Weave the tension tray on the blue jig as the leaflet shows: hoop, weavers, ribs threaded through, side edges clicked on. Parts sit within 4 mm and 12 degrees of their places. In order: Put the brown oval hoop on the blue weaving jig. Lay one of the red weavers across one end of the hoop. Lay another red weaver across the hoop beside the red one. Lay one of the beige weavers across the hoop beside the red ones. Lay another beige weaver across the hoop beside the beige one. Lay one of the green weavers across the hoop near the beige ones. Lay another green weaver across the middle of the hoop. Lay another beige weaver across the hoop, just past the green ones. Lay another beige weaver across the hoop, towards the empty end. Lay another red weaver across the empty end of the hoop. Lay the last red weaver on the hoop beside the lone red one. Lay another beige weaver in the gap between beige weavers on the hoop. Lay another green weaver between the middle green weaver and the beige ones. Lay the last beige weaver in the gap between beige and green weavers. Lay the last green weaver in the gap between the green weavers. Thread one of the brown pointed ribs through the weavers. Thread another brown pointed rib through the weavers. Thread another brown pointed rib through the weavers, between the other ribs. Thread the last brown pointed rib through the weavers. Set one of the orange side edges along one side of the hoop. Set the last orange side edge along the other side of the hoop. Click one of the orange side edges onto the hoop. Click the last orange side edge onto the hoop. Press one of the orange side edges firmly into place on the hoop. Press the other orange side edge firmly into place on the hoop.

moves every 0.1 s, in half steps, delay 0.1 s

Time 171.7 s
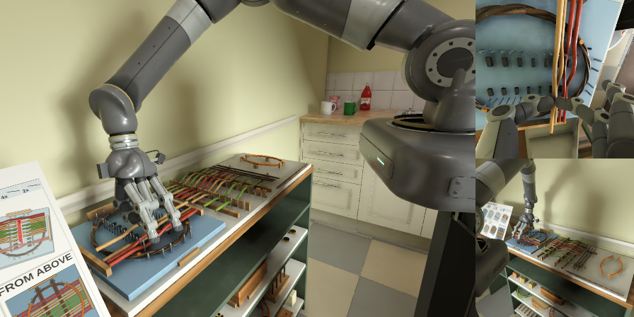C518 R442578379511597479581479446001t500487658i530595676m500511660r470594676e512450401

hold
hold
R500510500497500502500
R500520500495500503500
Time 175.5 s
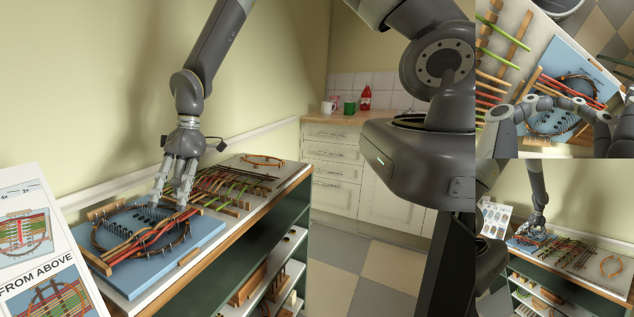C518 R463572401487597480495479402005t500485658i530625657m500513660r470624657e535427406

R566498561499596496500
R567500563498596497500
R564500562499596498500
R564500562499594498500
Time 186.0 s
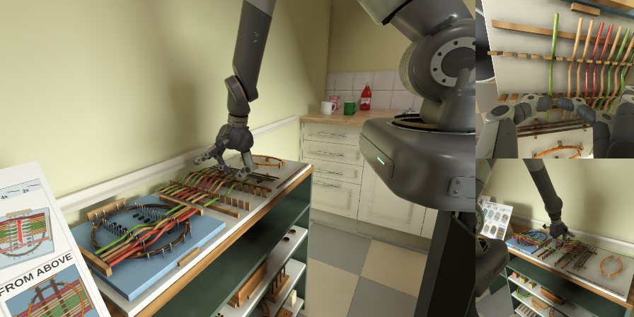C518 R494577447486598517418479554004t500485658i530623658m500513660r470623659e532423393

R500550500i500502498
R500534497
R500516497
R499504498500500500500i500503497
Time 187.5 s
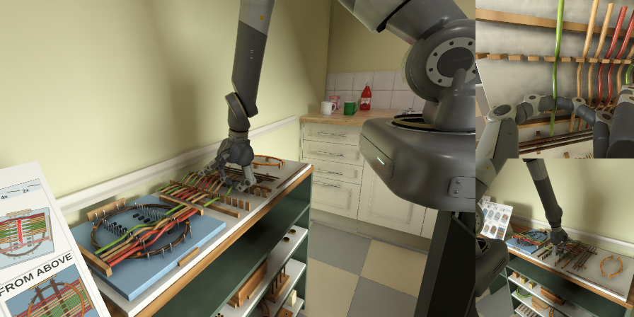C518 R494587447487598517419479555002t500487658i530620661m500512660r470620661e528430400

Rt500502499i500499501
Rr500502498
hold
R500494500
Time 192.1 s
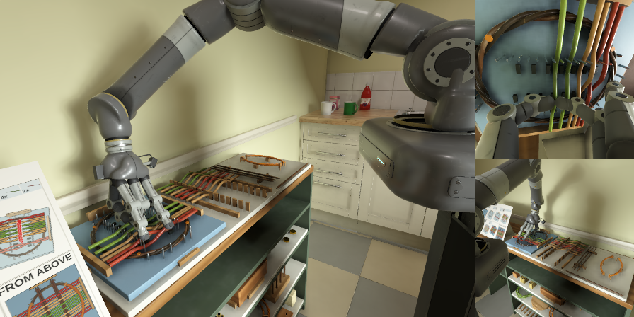C518 R433583388509597476582479447001t500487658i530603673m500511660r470595676e509461407

Rt500498500m500502500
hold
Rt500497500r500502499
Rt500498500i500510493r500515492
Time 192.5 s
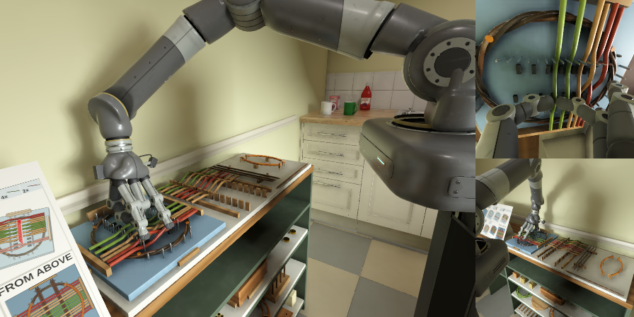C518 R433583388509597476582479447003t500486658i530604673m500513660r470595676e509461407

Ri500513491r500517491
Ri500516488r500516490
R502492499i500512491r500516489
R502480499i500508493r500513490
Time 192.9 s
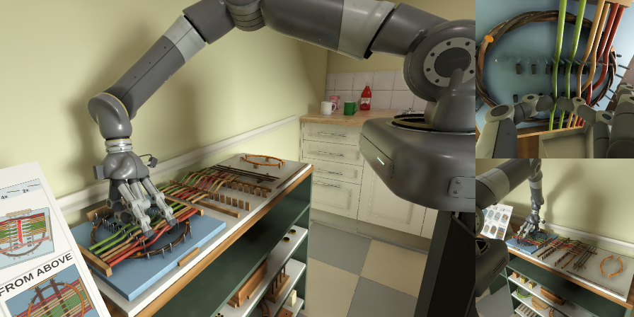C518 R433583388509597476582479447005t500485658i530618663m500513660r470612667e509461407

R502464503500504500500i500505496r500509493e515482511
R507452510500512500500r500503497e524470517
R517456524500530500500r500504497e534456517
R531472539502552499500e544450520
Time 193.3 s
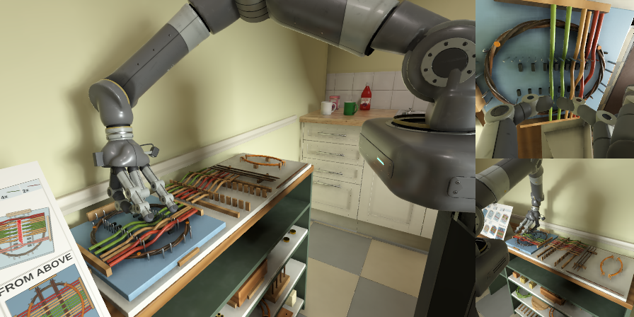C518 R434574389507597476578480441005t500485658i530624657m500513660r470622659e512456409

R542488551500568497500r500502498e548448522
R546496558499578498500
R549498561499584498500
R555500566500590497500
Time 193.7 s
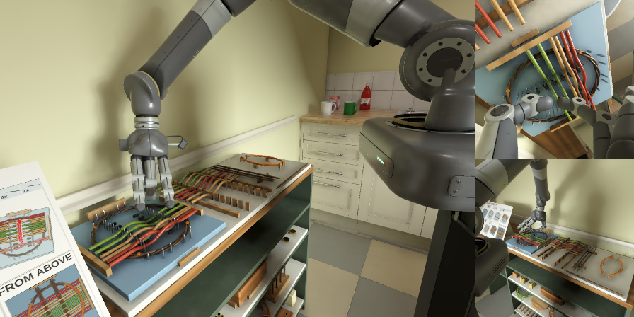C518 R442572399497597475544479412005t500485658i530624657m500513660r470625657e522444413

R556500568500596497500
R556500568500596497500
R557500570500596497500
R556500571498596497500
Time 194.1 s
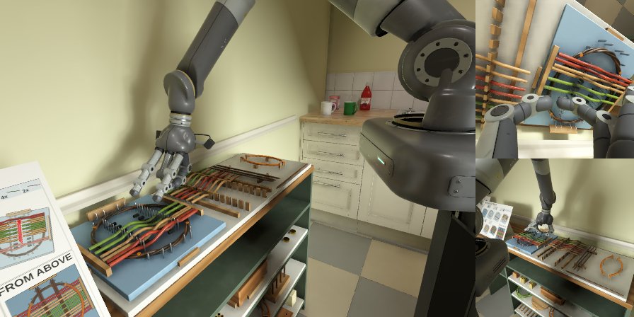C518 R455572416482597485466479408005t500485658i530624657m500513660r470625657e532433412

R555500569498596497500
R555500569499596498500
R555500566499596498500
R555498566499596498500
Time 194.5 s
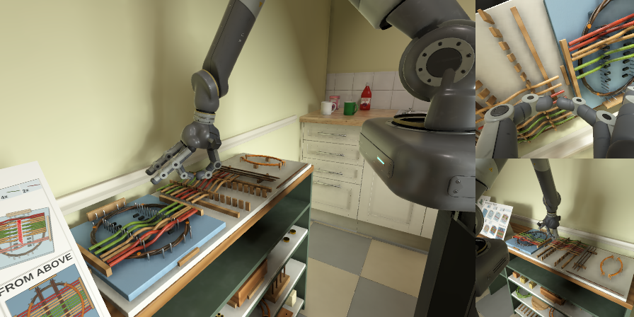C518 R467572432477597499412478457005t500485658i530624657m500513660r470625657e536426407

R553500568499596498500e478492449
R553500568499596498500
R547510562499588498500
R540530552499572498500
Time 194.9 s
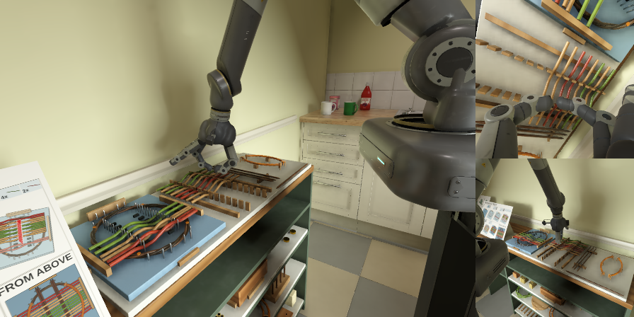C518 R479572447482597513406479528005t500485658i530624657m500513660r470625657e533424398

R526548536500548500500
R510556515502522499500
R503552500
R498542497
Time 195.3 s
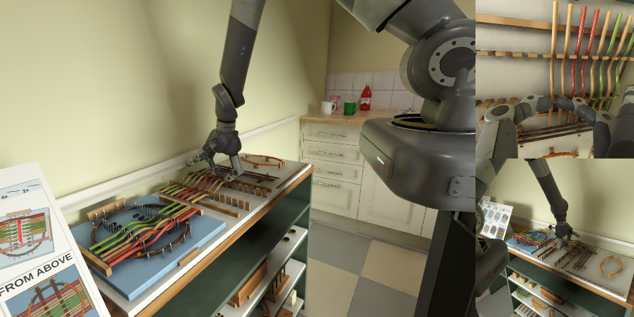C518 R484582454487598517419479555005t500485658i530624657m500513660r470625657e526431398

R499526498
R502510499
hold
R500502500m500501501
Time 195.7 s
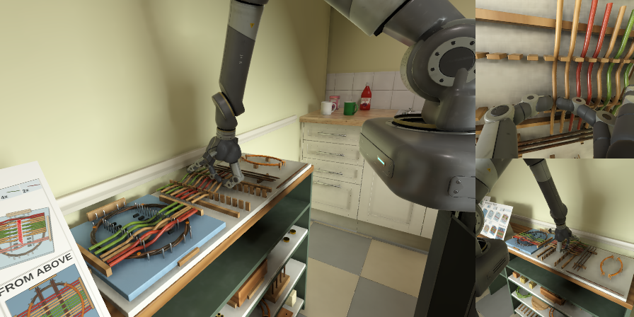C518 R484587454487598518419479555005t500485658i530624657m500513659r470625657e523434400

hold
hold
Rt500504500m500497501
Rt500505500m500496501
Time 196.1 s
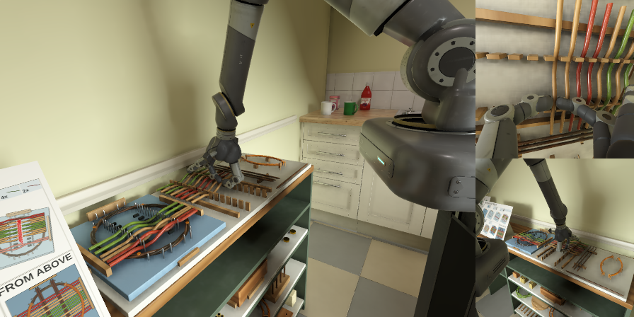C518 R484587454487597518419479555005t500485658i530624657m500513659r470625657e523434400

Rt500505500m500496501
Rt500501499m500498499r500499501
Rt500502497i500497502m500496496r500495504
Ri500495504r500493506
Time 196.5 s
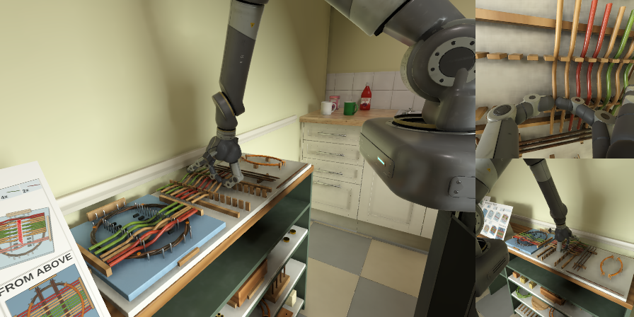C518 R484586454487597518419479555001t500487659i530624657m500511660r470624657e523434400

Rt500503498i500493506m500495498r500492506
Ri500492506r500492506
Rt500503499i500492506m500494498r500493505
Rt500504499i500494504r500493505
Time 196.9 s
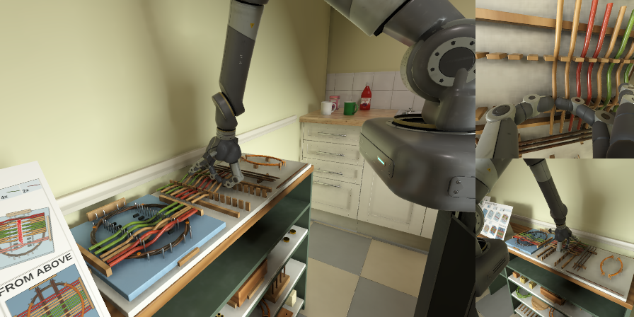C518 R484587454487598518419479555001t500487658i530615664m500511659r470615665e523434400

R500500500i500493504r500493505
R500492500t500504498i500493505m500493497r500493504
R500480500t500505497i500492505m500492496r500494504
R500462500i500492505m500491495r500494503
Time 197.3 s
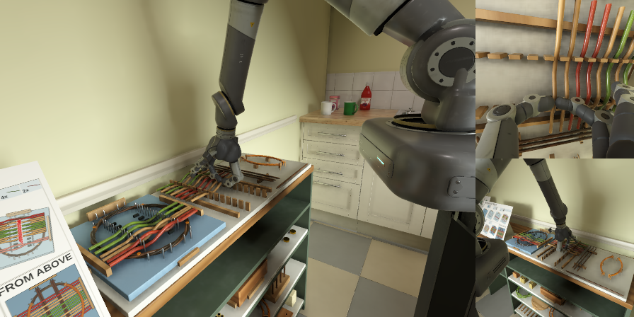C518 R484585454487598518419479555000t500487658i530608670m500511660r470606670e524434400

R498450497500498500500r500493504
R490444490500484500500i500495503
R479444478500466500500i500496502r500494503
R466462460500444500500
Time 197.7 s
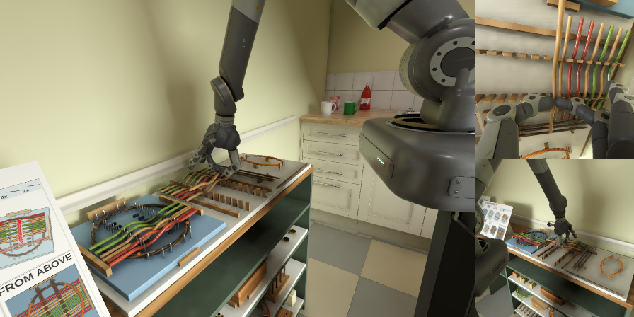C518 R483576453486597517416479550000t500487658i530601674m500511660r470600674e528428396

R454484447502426499500
R445496441502414499500i500498501r500498501
R441500439500410500500
R441500439500408500500
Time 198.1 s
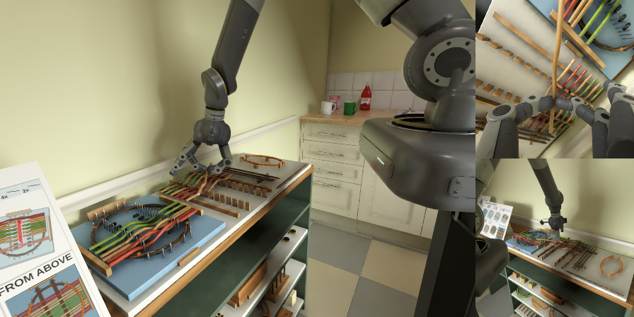C518 R472571440479597507402479492000t500487658i530597675m500511660r470596676e534424399

R442502436500408500500e498520536
R439500435498408501500e492526533
R441500434498408501500
R440500437500408503500
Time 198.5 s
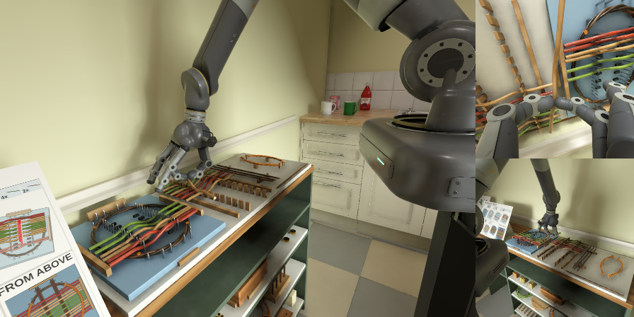C518 R459571425480598492432480430000t500487658i530597676m500511660r470595676e534428406

R440502437500408503500
R439502435498408501500
R441502434498408501500
R442502436500408503500
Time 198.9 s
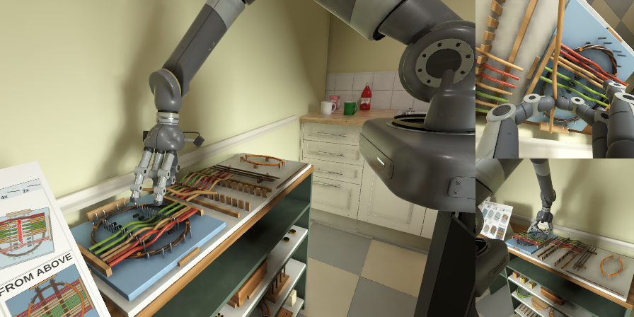C518 R446571411489597480495479402000t500487658i530597676m500511660r470595676e528437412

R441500434500408503500
R439500435500410500500
R443504438500416500500
R454516449500430503500
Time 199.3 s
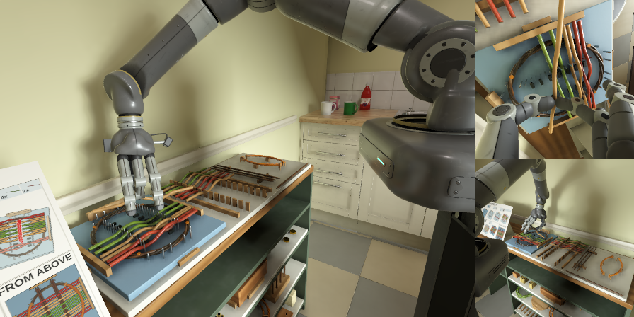C518 R433571397505597477559479422000t500487658i530597676m500511660r470595676e516451411

R469526463500448503500
R483530480500472500500
R491528491
R499516498500500503500
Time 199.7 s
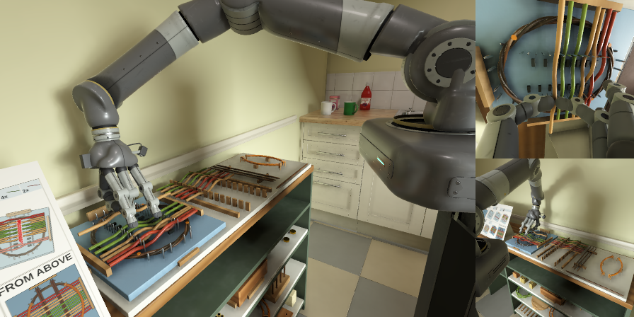C518 R427576390511597479581479446000t500487658i530597676m500511660r470595676e507462405

R501506502500500503500
hold
R500500500
hold
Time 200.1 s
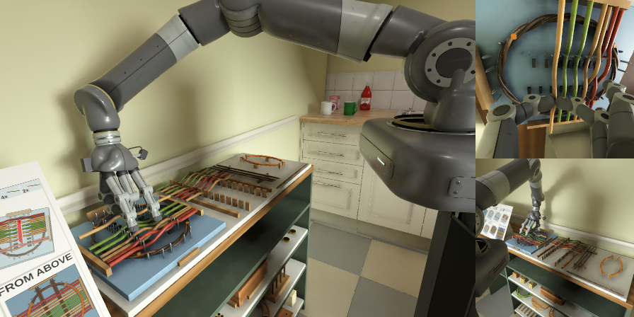C518 R427578390511597479582480446000t500487658i530597676m500511660r470595676e507464405

hold
hold
hold
R502510499498500501500
R503520500495500503500
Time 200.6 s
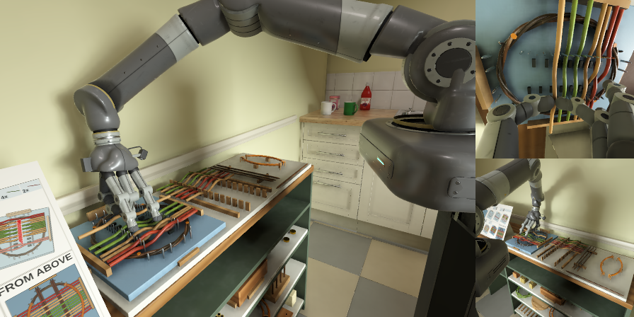C518 R427578390511597479582480446000t500487658i530597676m500511660r470595676e507464405

R502522503
R502516506497500502500
R503508505
R505502507
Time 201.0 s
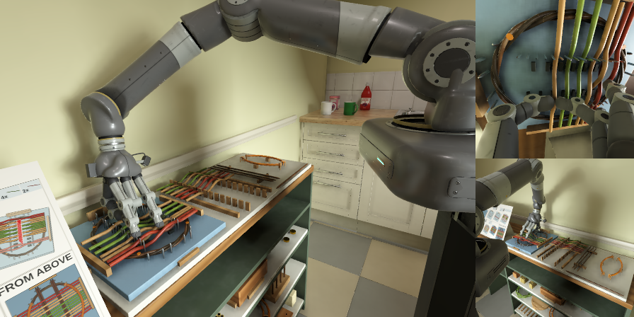C518 R428582391509597477582480447000t500487658i530597676m500511660r470595676e507466408

R505500507
hold
hold
Rt500504498i500499500m500493496
Rt500501500m500497499
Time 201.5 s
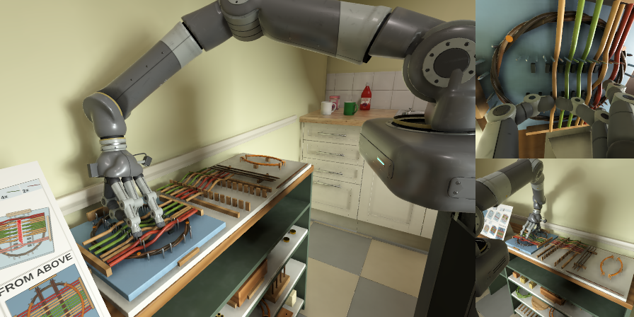C518 R428582391508597476582480447000t500487658i530597676m500511660r470595676e507465409

Rt500499500i500501500m500501500
Rt500498500i500501500m500502500
R501500502
Ri500508496r500508496
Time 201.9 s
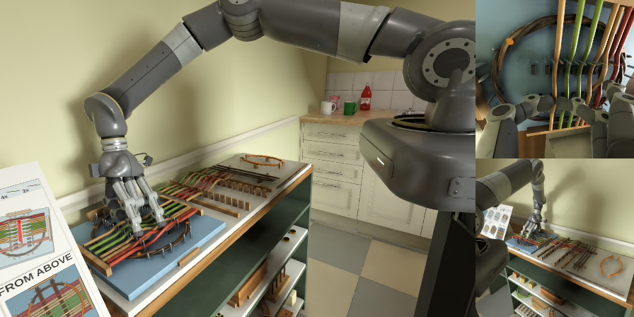C518 R428583391509597477582480447002t500486658i530597676m500512660r470595676e508465409

Ri500515491m500501500r500517491
Ri500516490r500517490
R500498500i500514490r500516489
R500486500t500499500i500514489r500512491
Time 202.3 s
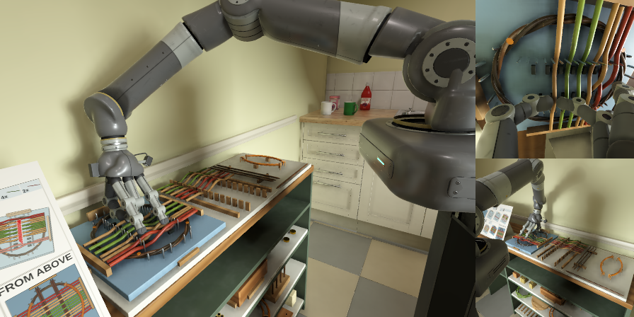C518 R428583391509597477582480447005t500485658i530611667m500513660r470611668e508465409

R501472502r500511491
R505458506500508500500i500507494
R512452513500520500500
R524464530500540497500r500502498
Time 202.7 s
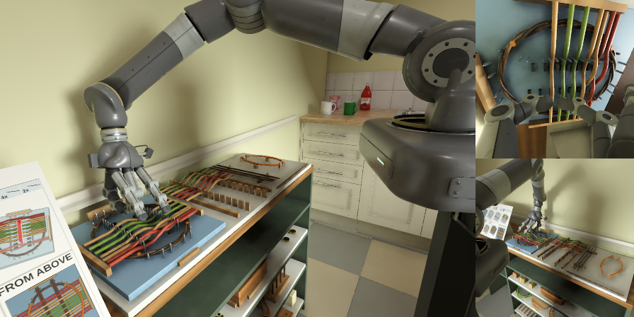C518 R429576392507597476580480443005t500485658i530623658m500513660r470623658e509461409

R537480545500560497500e542444517
R544492555502574499500
R548496559500580500500
R553500563499588498500
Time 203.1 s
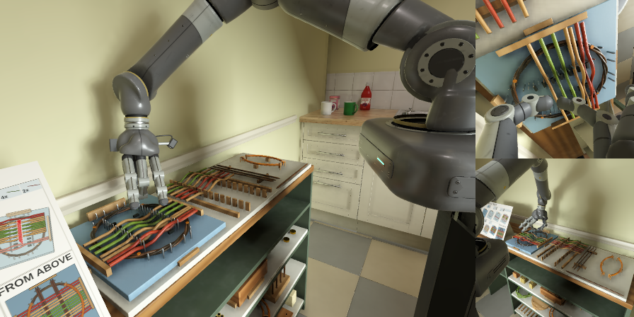C518 R437572402497597476544480412005t500484658i530624657m500513660r470624657e518449412

R555500569499594496500
R556498568499596496500
R557500570499596498500
R557500570499596498500
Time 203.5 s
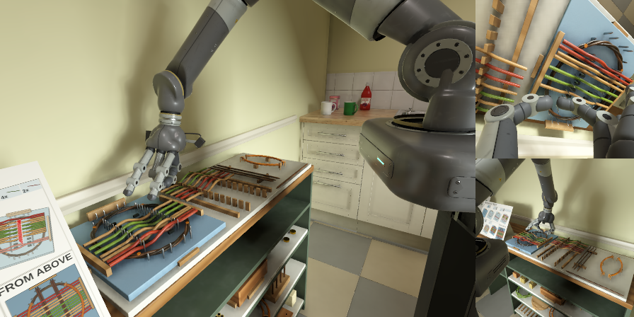C518 R449572417483597483474479406005t500484658i530624657m500513660r470625657e529437413

R557500570500596497500
R553500568500596497500
R553500568499596498500
R553498568497596500500e491482457
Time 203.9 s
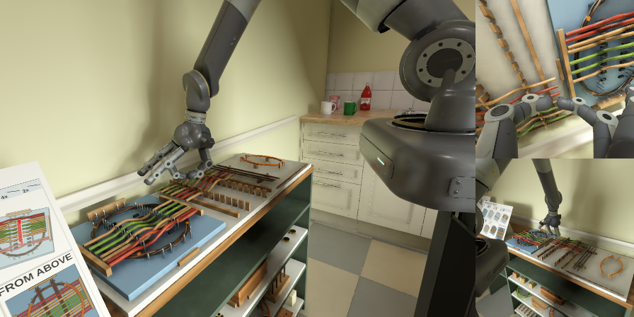C518 R460572431477597496422479442005t500484658i530624657m500513660r470625657e534429408

R555500569499596498500e483488453
R553500568499596498500e479496456
R552504566499594498500
R544518557499580498500
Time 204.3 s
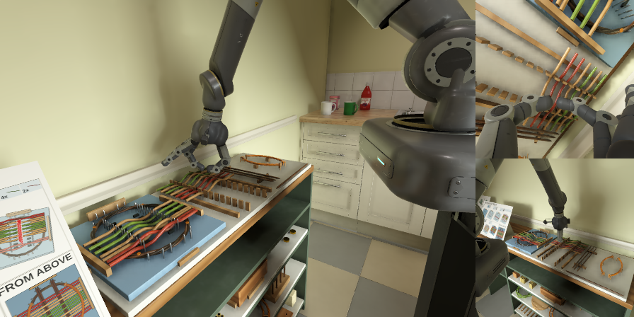C518 R472572447480597510403479511005t500484658i530624657m500513660r470625657e531427400

R533538543499562498500
R517554524500534500500
R506558508
R503548500502500499500
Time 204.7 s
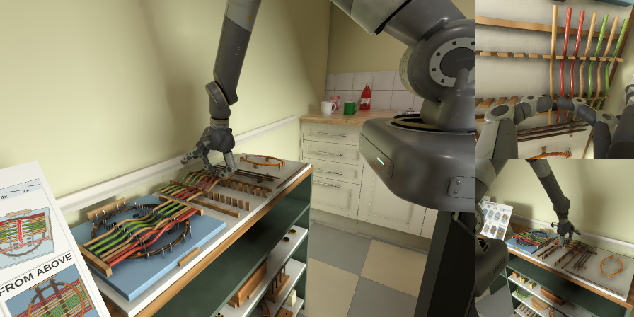C518 R479581457486598517419479555005t500484658i530624657m500513660r470625657e524432398

R499534496
R498516497
R500504500
hold
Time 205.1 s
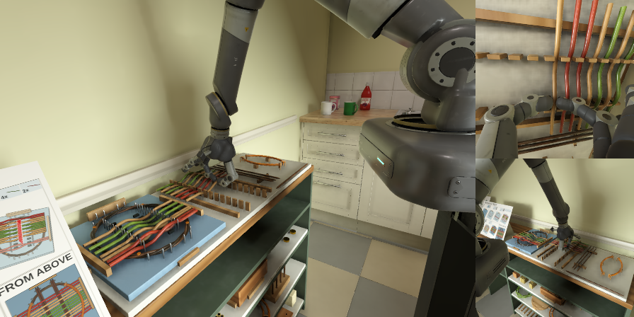C518 R480587457487598517419479555005t500484658i530624657m500513659r470625657e521437401

Rm500501501
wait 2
Rt500505500
hold
Rt500505500
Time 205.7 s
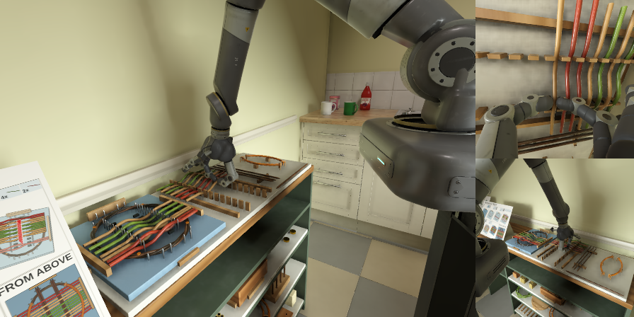C518 R480587457487598518419479555004t500485658i530624657m500513659r470625657e521437401

Rt500500499m500498500
Rt500501498i500497503m500495498r500496504
Ri500495505r500494505
Rt500502498i500493506m500495498r500493506
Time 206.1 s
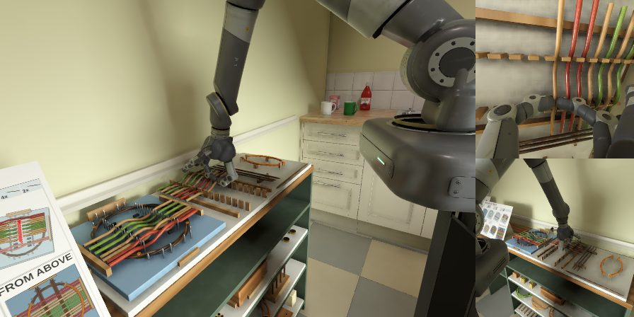C518 R480587457487598518419479555002t500487658i530624658m500512660r470624657e521437401

Ri500493506r500492506
Ri500496503r500492506
Ri500496503r500493505
R500496500i500498501r500495503
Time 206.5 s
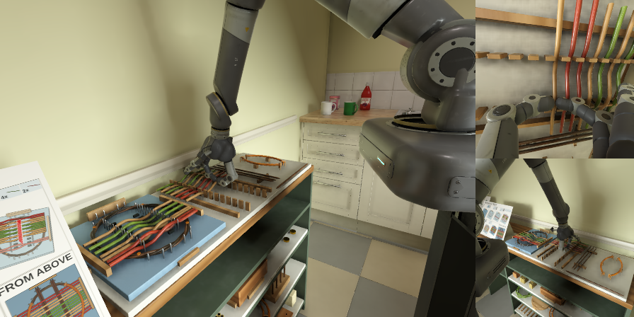C518 R480587457487598517419479555001t500487657i530617664m500512659r470616664e521437401

R500484500i500497502r500497502
R500470500t500503499i500497502r500498501
R500456500i500495503m500495497r500497502
R495448493500492500500t500504498i500494504m500494497r500495503
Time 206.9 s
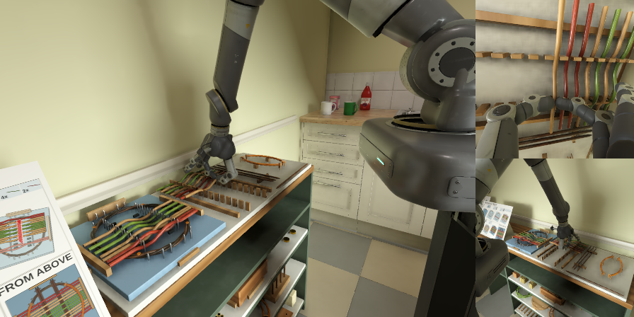C518 R480583457487598518419479555001t500487658i530613666m500511659r470610668e522435399

R484442484500478500500i500493504m500493497r500493504
R473452470500456500500t500505498i500492504m500492496r500492504
R459474453500434500500t500505497i500493504r500493504
R448490444502418499500i500492504r500494503
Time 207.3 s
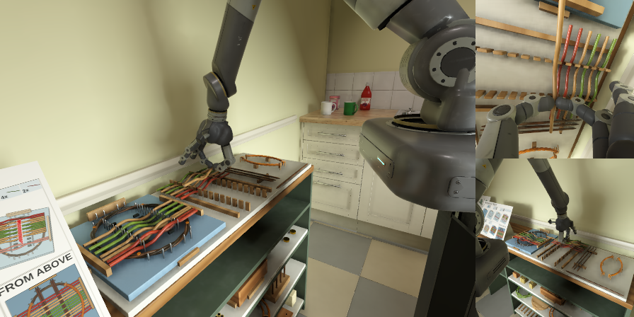C518 R477573455484597516413479544001t500487658i530606671m500511660r470604671e529427397

R442498440502410499500
R442500436500408500500i500495502r500496502
R442500436498408501500e503516535
R443500438498408501500e494522533
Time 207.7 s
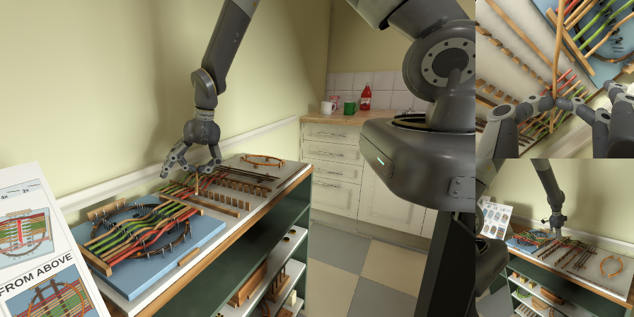C518 R464571440478598503406480474001t500488658i530597675m500511660r470597675e533428403

R440502437500408500500e490530534
R440502437501408502500e483536532
R442502436500410503500e477540526
R440500437498410501500i500499501m500491495e468546521
